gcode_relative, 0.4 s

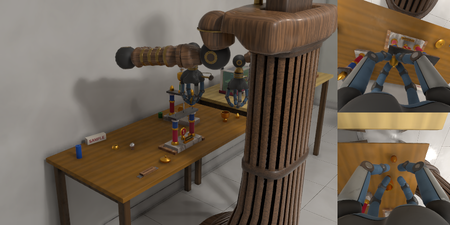R 431 -522 821, 0 0 -100, -71 70 0, 38, tips 0 -29 179, 29 0 179, 0 29 179, -29 0 179. L 446 -74 964, 1 -1 -100, -87 50 -1, 22, tips 0 21 179, 21 0 179, 0 -20 179, -21 0 179. Base. Camera -878 1619 1713, 62 -70 -36, -75 -66 -1

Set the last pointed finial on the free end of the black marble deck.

T1 G91 G1 X-0.1 Y-14.1 Z-31.4 A0.0 B0.0 C0.0 S38.6
T2 G91 G1 X0.0 Y0.0 Z0.0 A0.0 B0.0 C0.0 S6.9
